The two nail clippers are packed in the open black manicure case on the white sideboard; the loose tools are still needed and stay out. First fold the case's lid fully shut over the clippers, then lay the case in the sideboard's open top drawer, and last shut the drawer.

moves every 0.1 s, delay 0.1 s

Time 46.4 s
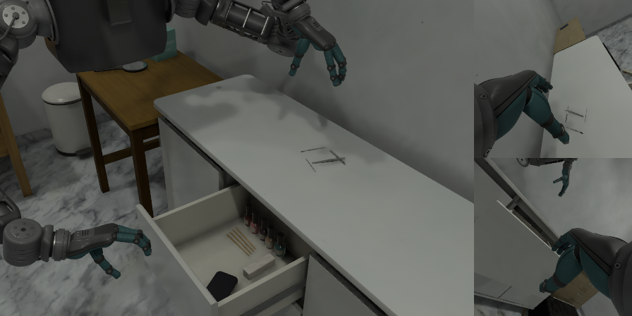C534 R440687427562578501573441535076t515501625i521593625m504592625r488593621e332635475 L544613509501600497416502554096t515512623i521394624m504394625r487393622e536619597

R513530507502495497500
R516516510e519513506
R518506513
R519501513
R521499513
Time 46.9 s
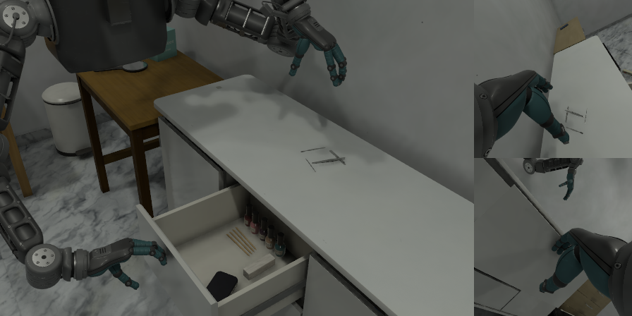C534 R447698431566575507568437537075t515501625i521590626m504592625r488593621e346644477 L544613509501600497416502554096t515512623i521394624m504394625r487393622e536619597

R528500518
R535500523i501505500
R541501527
R545501530i501507500e518506503
R547501532i501508499e521505503
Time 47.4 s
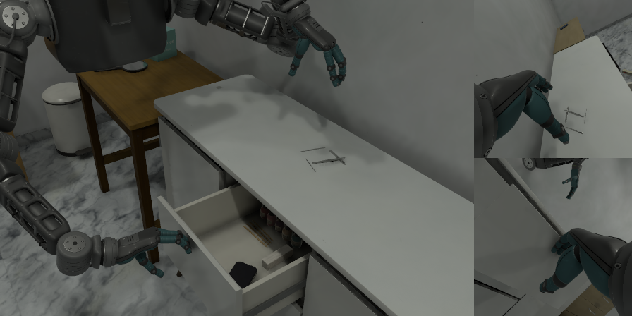C534 R462698441565575507568437537074t515501625i521588626m504592625r488593621e350647479 L544613509500600496416502554096t515512623i521394624m504394625r487393622e536619597

R548500532i501508499e524505504
R548500532e526505506
R547500532i501508499e528504506
R543499529e527503506
R538499526i500509499e525502506
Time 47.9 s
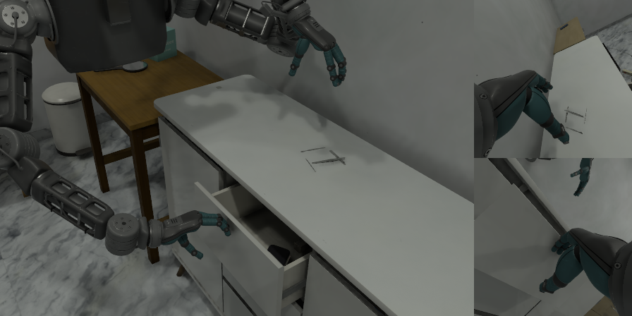C534 R484698456565575507568437537075t515501625i521591626m504592625r488593621e362649482 L544613508500600497416502554096t515512623i521394624m504394625r487393622e536619597

R531499521i500508498e521502505
R525499517e517501504
R515499510i501507498
R507499504
hold
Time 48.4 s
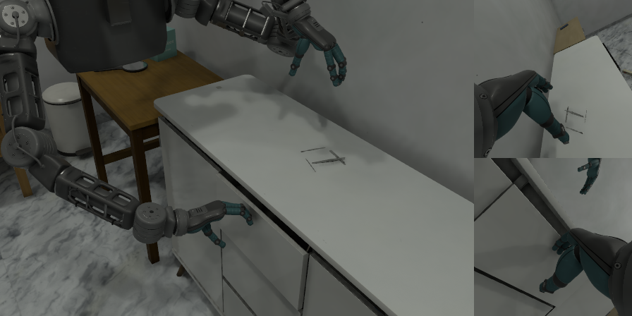C534 R496698464565575507568438537077t515501625i521595624m504592625r488593621e372650484 L544613509501600497416502554096t515512623i521394624m504394625r487393622e536619597

Ri500503500
R501499501
R503499502i500501501
R504500503
R506500504i500501500
